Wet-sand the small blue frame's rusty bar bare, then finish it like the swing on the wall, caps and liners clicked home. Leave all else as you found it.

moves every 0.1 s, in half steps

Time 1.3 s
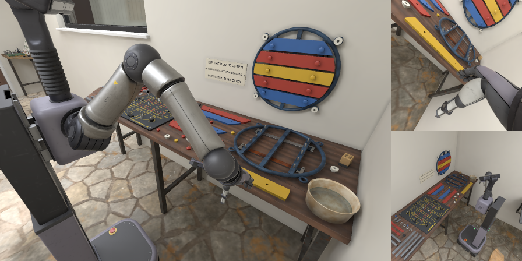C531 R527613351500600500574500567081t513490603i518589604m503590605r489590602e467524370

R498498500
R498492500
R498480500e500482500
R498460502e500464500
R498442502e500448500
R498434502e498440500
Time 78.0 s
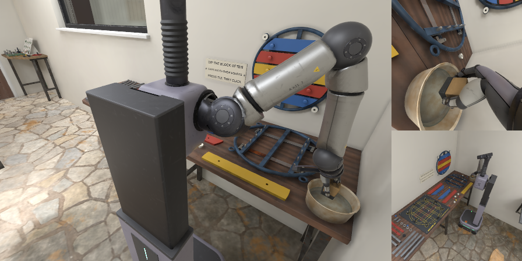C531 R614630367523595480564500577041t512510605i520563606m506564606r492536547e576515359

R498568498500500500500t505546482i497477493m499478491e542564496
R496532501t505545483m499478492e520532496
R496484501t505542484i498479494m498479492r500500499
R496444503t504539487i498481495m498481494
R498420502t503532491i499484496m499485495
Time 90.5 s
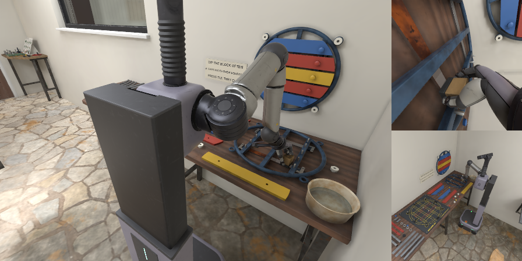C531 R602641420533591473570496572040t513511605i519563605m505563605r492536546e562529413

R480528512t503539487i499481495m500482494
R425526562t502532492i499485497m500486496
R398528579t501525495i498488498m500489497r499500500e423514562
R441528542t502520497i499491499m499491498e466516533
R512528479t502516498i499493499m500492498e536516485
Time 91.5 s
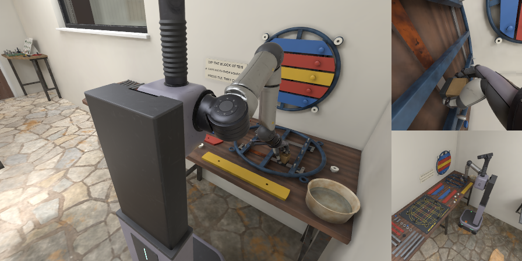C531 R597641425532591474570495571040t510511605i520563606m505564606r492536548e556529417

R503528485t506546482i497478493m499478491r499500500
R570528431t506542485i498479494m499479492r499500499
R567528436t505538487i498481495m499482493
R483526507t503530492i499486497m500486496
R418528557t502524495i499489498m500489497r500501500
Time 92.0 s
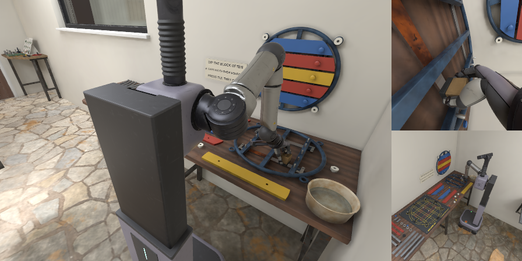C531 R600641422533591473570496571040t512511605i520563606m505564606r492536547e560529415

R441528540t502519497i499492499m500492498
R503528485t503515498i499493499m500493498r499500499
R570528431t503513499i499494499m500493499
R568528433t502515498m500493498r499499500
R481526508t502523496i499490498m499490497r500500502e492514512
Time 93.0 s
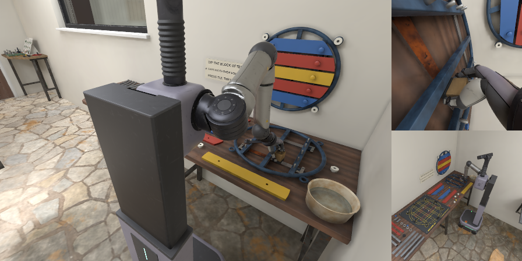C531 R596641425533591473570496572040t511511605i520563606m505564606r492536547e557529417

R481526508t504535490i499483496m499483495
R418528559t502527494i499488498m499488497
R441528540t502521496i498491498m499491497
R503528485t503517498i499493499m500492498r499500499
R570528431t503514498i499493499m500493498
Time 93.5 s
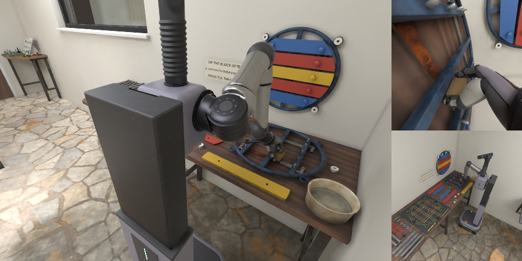C531 R594641427533591474570496571041t511511605i520564606m505565606r492536547e554529419

R566528434r499500500
R481526508t501523496i499490498m499490497e492514512
R418528559t502534491i498484496m499484495r500500502e434516550
R441528540t505546482i497477493m499478492e463514532
R503528485t507547481m499477491r499500500e527516491
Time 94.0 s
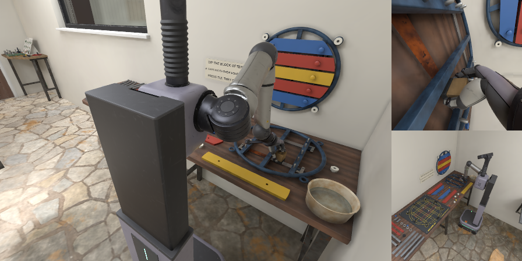C531 R594641427533591474570495571040t510512604i520563606m505564606r492536548e553529419

R570528431t507545482i498477493r499500499e584518449
R581524423t506542484i499478494m500479492r499500499e581512447
R528516468t504537488i499481495m500482494e527506482
R474502513t502530493i498486497m500486496e474490513
R459476529t502523496i498489498m499489497e456468513
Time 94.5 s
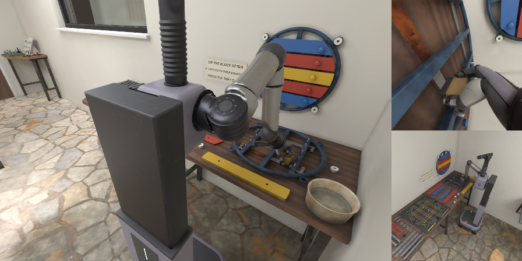C531 R601641421532591473570497571040t512511605i520563606m505564606r492536547e559528415

R466446523t502518497i499492499m500491498r500500499e456444496
R487412509t502515498i499493499m500493498e458420474
R504396489t501515498e465408456
R522402465500498502500t501521496i499490498m499491497r500500501e487414433
R543420438503496504500t502532492i499485497m499486496e523428410
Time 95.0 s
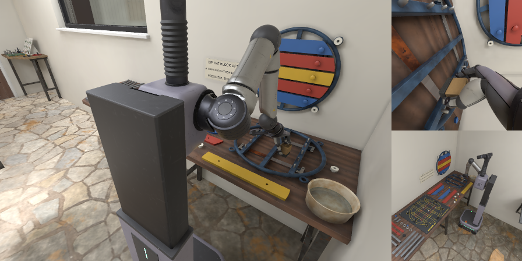C531 R598627422530591472570499572041t513510605i520564606m505564606r492536547e552514410

R564450410503496505500t504544484i498479494m499479492e565450383
R573476384503494505500t504547481i497477493m499477491e590472360
R573492363504494507500t504545482m499478491
R560498349505494507500t504542484i498478494m500479492
R539500339505494507500t503537488i499481495m500482494r500500499
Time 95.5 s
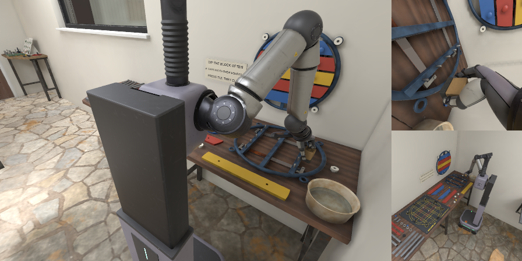C531 R612620401527593476567500574040t512512605i520564606m505564606r492536547e566507383

R519502337505494505500t502529493i499485497m500486496
R503502342503494505500t501523496i499489498m499489497e507502352
R495506360503494505500t501518497i499491499m500491498e497504393
R491510394t501515498i499493499m500493498e498506437
R492512428501496504500t501514498i499494499e502508467
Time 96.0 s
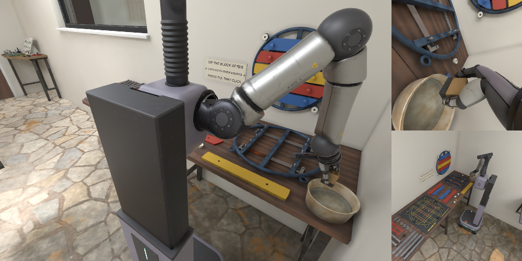C531 R614621371524595480564499577041t512510605i520564606m506564606r492536547e570508354

R495508462t501518497i499492498m499492498r500500501
Rt502528494i499487497m499487496r500499502
Rt504540487i498480495m499481493
Rt505547481i497477493m499477491
Ri497477493r500501499
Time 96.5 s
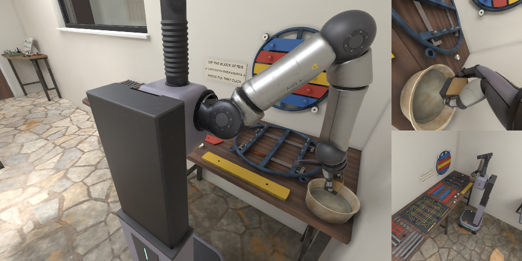C531 R613622366523595481564500577040t511511605i520563605m505564606r492535548e570508353

Rt506544483m499478492
R498496502t505538487i498481495m500481493
R498486502t504531491i499484496m500484495e502488500
R498474502t502524495i499488498m500488497e502476500
R498466500t501519497i499491499m499490498e502468500
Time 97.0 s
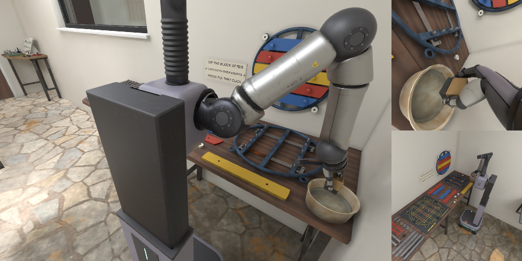C531 R613620366523595481564500577040t512511605i520564605m506564606r492536547e570507353

R498472500t501516498i499493499m499492498e504474499
Rt501513498i500494499m499493498e502486500
Rt501515498i500493499
Rt502523496i499489498m500489497r500499501
Rt503536490i498483496m500483494
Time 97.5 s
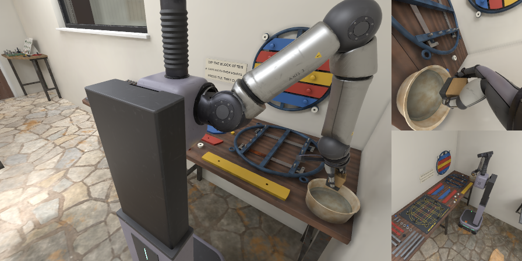C531 R613617366524595481564500577041t512511605i521564606m505564606r492536547e570503353

Rt505546482i497477493m499477491
hold
Rr499501499
R498528502t505542485i498479494m500479492e526524519
R499576504t504535489i498482496m500482494e561564529
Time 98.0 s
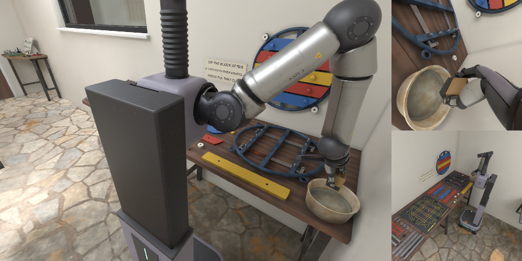C531 R613618366524595481563500577040t511512605i520564605m505564606r491536547e570504354

R498610502t503528493i499486497m500486496
R500618502t502522496i499489498m499489497
R498596498500500498500t502518497i499491499m499491498
R496564499t501515498i499493499m499492498
R496518499t501513498i499494499m500493498
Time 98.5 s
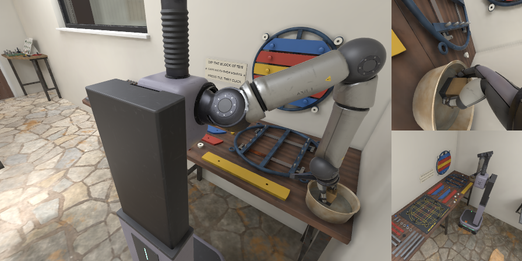C531 R613637367524595481563500577041t512511605i520564606m505564606r491536547e583521356

R496470501t502519497i499491498m500491497r500499501
R498436502t503529493i498486497m500486496
R498416502t504542486i498479495m499480493
R496418513t505546481i497477493m499477491
R494428530498502498500t505546481i497476493r500501500
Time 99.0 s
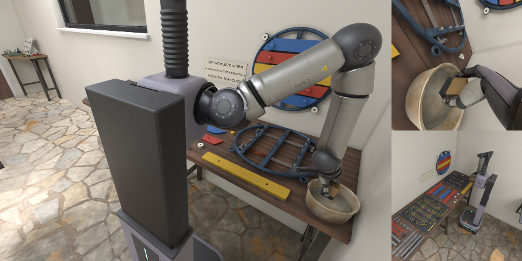C531 R613627367524595481563500577040t512512605i520563606m506564606r491535548e578512358

R490450565t505544483i498477494m499478492r500501499
R487470607497504496500t504539487i499480495m499480494
R479488643t503532491i499484496m499484495
R473496664497504496500t503525495i498488498m499488497
R459500673497502496500t502520496i498490498m499490497
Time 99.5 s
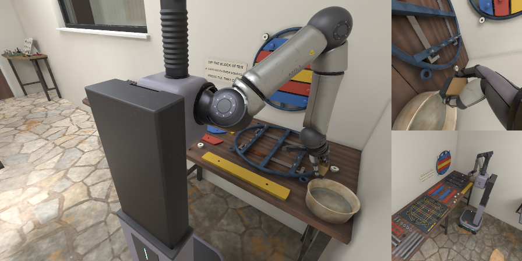C531 R611621387526594479565500576040t512511605i521564606m506564606r491536547e572506377

R444500672497502496500t502517498i498492499m499492498
R425502666497504496500t502514498i499493499m499493498
R407502657497504496500t502516498
R391502648497504496500t502524496i499489498m500489497r500499501e368512626
R379502638497504496500t503535491i498483496m500484495e361512601
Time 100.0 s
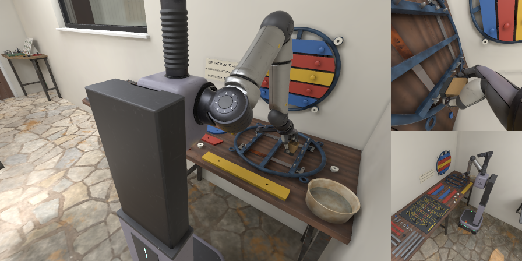C531 R598621419528593476567500575041t512511605i520564606m505564606r491536547e553508408

R379510620497504496500t504544483i498478494m499478492e387518576
R388526604e423528556
R413552576500502498500t504542485m499479492r500501499e482546542
R446578547t504539487i498480495m499480493e537568531
R474588522500502500500t503532491i498483496m500484495e562578524
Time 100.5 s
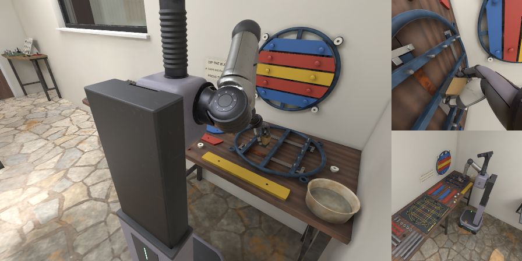C531 R578628439529592474568499574040t512512605i521564606m505564606r491536547e540514420

R491582508t502526494i498487497m500487496e555576522
R500570498t501521496i498490498m500490497e540568518
R503560493t501517497i499492499m499491498e529558515
R474548515t501514498i499493499m499493498e509548516
R429532555e499544516
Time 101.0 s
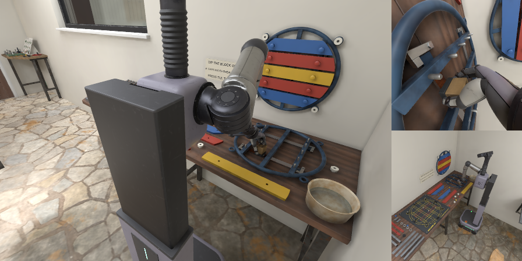C531 R577641440530592474569498573041t512510605i520564606m505564606r491536547e548527423

R429528551t502522496i499490498m500490497r500499501e512536508
R478528511t503534491i499483496m500484495r500499502e539524490
R541528459t506546482i498477493m499477491e562516473
R583526424t506546481i498476493r499500500e576512461
R548528456e539514482
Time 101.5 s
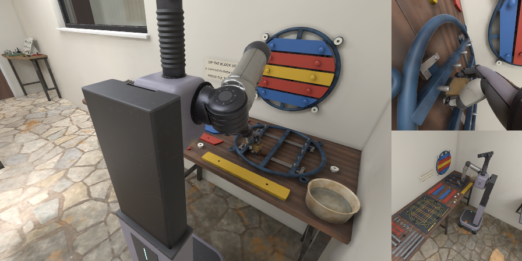C531 R575641442532591475568496573040t512511605i520563605m505564605r492535547e553529422

R457526531t505544483i497478494m500479492e472522522
R425526554t503538488i497482495m500482494r500501500e452524534
R458526525t503530492i498486497m500486496e481520518
R524526469t503524495i499489498m500489497e530512488
R575526428t503519497i500491499m500491498e566510464
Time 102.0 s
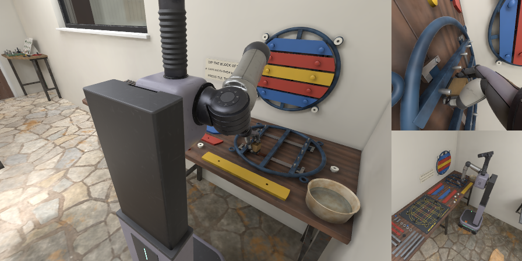C531 R572641444532592475568496573040t512511605i520564606m505564606r492536546e551529423

R542526455t501516498i500493499m500493498e536514485
R455526529t500514498i500494499m500494499e474522522
R425526554t500517498i499493499m500493499r500500502
R458526525t502527495i499488498m500488497
R524526469t505539488i498481495m499481493
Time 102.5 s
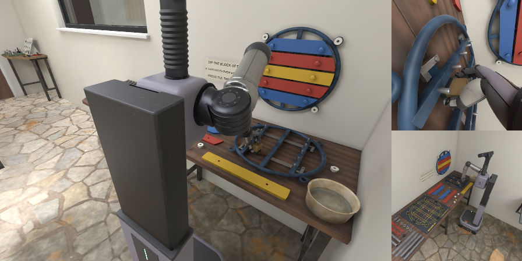C531 R573641444532591475569496572041t511510605i520564606m505564606r492536547e550529423

R575526428t506545482i498477493m499477491
R542526457t505544483m499478492
R455526531t505543484i498479494m499479492r499501500
R423526554t504540486i498480495m499481493
R458526525t504533490i498484496m500484495
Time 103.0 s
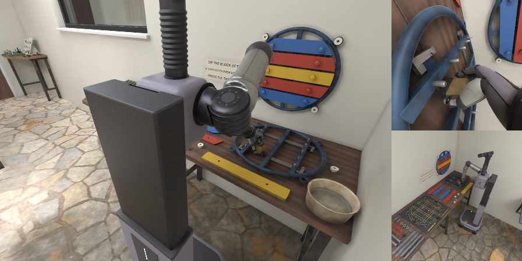C531 R574641443532591475569496573040t511511605i520563606m505564606r492536547e550529423

R522526469t503526494i498488497m500488496
R575526428t503521496i499490498m500490497e567512466
R542526457t502518498i499492499m500492498e540514484
R455526531t501515498i500493499m500494498e481524518
R423526554t501517498m500493499e463528530
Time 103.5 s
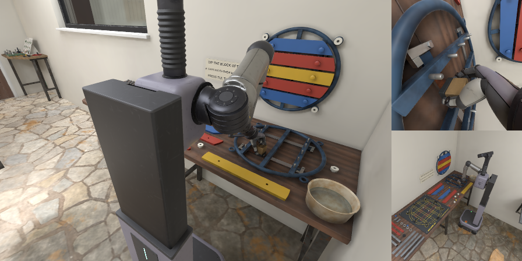C531 R577641440532591475568496573041t512510605i520563605m505564605r492536546e553528422

R458526525t502525495i499489498m500489497r500500502e494522511
R515526475495498507500t504536490i498483496m499483495e532516487
R556526444t506546482i497477493m499477491e554512473
R562526441r499500500e552512473
R548526454t505544483m499478492
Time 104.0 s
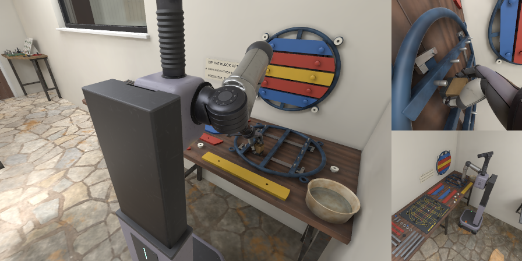C531 R576641441532591475568497574040t512511605i520563605m506564606r492536547e554528421

Rt504541485i498479495m499480493
Rt503535489i499483496m499483494
Rt502528493i499487497m500487496
Rt501522496i499489498m500490497r500501500
R502526491t501517498i499492499m500492498
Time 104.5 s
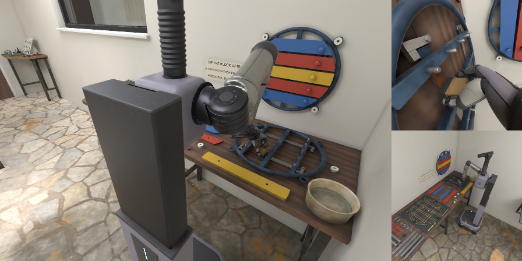C531 R580641438532591475568497573040t512511605i520563605m506564606r492536546e557528419

R467526521t501514498i499494499m499494498
R412526569t501513499m499495499r499500502
R411528567t501519497i499492499m499492498
R462528524t503530493i499486497m500486496r499499502
R529528464t506542485i498479494m500479492
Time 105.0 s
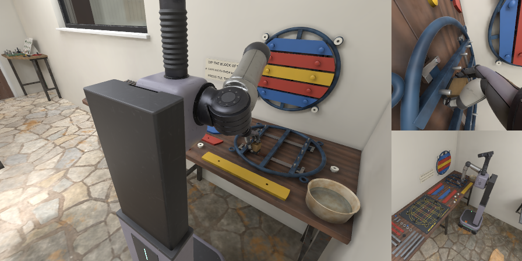C531 R571641445532591475569496573041t510511605i520564606m505565606r492536548e550529423

R581526423t507546482i498476493m499477491r499500500
R544528455e541514482
R455528531497502507500t505545483i497478494r500501499e476524521
R423528554t505540486i497481495m499481493
R458528525t504532491i498485496m500485495
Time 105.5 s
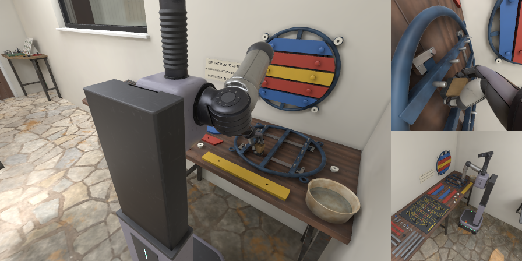C531 R574641444532591475569496573040t510511605i520563605m505564606r492536548e551529423

R524526467t504525495i499488498m500488497
R575526428t503520497i499491499m500490498
R542526457t502517498i499492499m500492498
R455526531t501514498i499494499m500494498
R423528554t501516498i499493499m500493498r500500501
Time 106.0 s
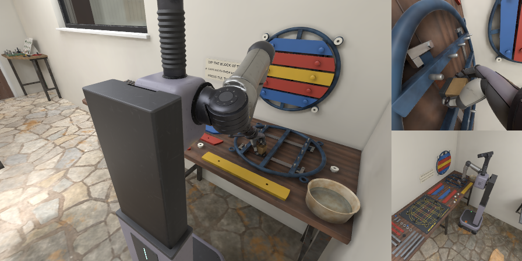C531 R577641440532591474569496573041t512510605i520563606m505564606r492536546e553529421

R458526523t502524496i499489498m500489497r499500502
R522526467t504536490i499483496m499483495r499499501e534514487
R575526428t506546482i498477493m499477491e570510464
R542528457
R455528531r500501500e478524521
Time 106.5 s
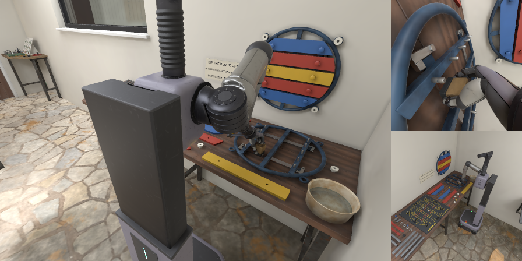C531 R578641440533591474568496573040t511511605i520563605m506564606r492535547e554528421

R423528554t505542485i498480495m499480493e474530525
R458526525t505535489i498483496m499483494r499501499e509524504
R524526469t505527493i499487497m499487496e552516475
R577526428t504522496i499490498m499489497e573510457
R544528455t502518497i499492499m500492498e535514483
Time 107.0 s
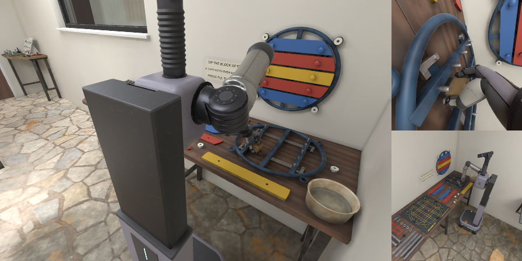C531 R575641442533591474568496573041t513510605i521563605m505564605r492536546e556529420

R455526529t501516498i499493499m500493498e472524524
R425528552t500514498i499494499m500494498r500500501
R458526525t501520497i499491499m499491498r500499501
R524526469t504531493i498485497m499485496r499499501
R575526428t506543484i498478494m499479492
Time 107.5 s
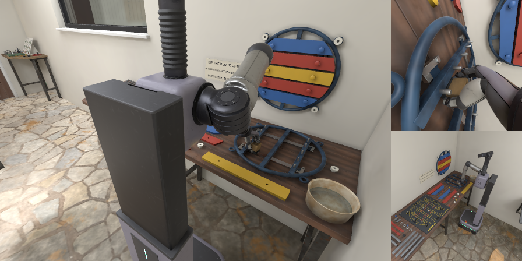C531 R572641444532591475568496573041t512511605i520563606m505564606r492536547e553529422

R542526457t506547481i498477493m499477491
R455528531t505546482m499478491r500501500e474524523
R425528554t505544484i497479494m499479492
R458526525t504538488i497482495m500482494
R522526469t504530493i498486497m500486496
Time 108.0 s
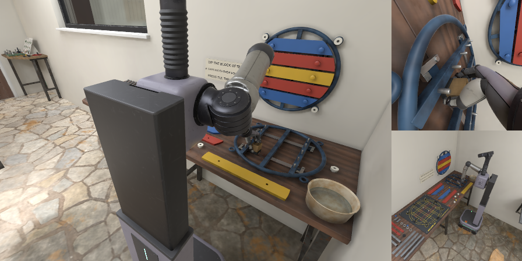C531 R572641445532591474569496572040t510511605i520563606m505564606r492536547e552530422

R575526428t504524495i499489498m500489497
R542526457t502520497i499491499m500491498
R455526531t501517498i499493499m500493498
R423528554t501514499i499494499m500494499
R458526523t502519497i499491498m500492498
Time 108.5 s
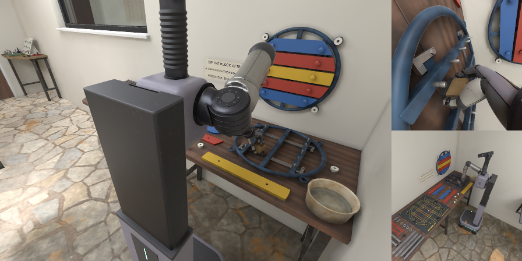C531 R574641444532591475569496572041t511510605i520564606m505564606r492537547e552529422

R524526467t504528494i499487497m500487496r499499501e534514485
R577526426t505539488i499481495m499481493e566510462
R544528455t505545483i498478494m499478492r499500501e539514482
R455528531t505546482i497477494m499478492e472524524
R423528554t505545483i497478494r500501500
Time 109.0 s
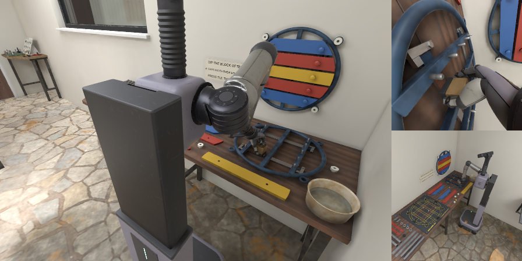C531 R577641440533591474569496573040t511511605i520563606m506564606r492536547e555529421

R458526525t505541486i498480495m499481493
R522526469t505533491i499484496m499484495
R575526428t504525494i499488497m499488496
R542528457t503521496i499491498m499490497
R455528531t501517497i499493498m500492498e472522524
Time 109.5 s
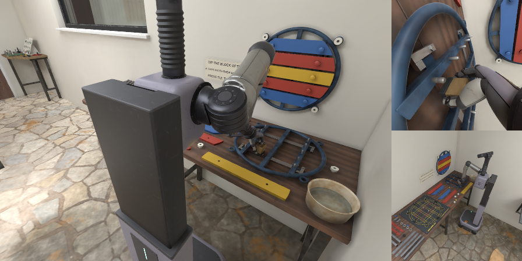C531 R578641440533591474568496573041t512510605i520563605m505564605r492536546e556529420

R423528554t501515498i499494499m500494499e454526536
R460526524t502520497i499491499m500491498e483522518
R524526469t504529494i499486498m499486496r499499501e534512485
R577526428t505541486i498479494m499480492
R542526457t505546482i498477493m499478491r499500501
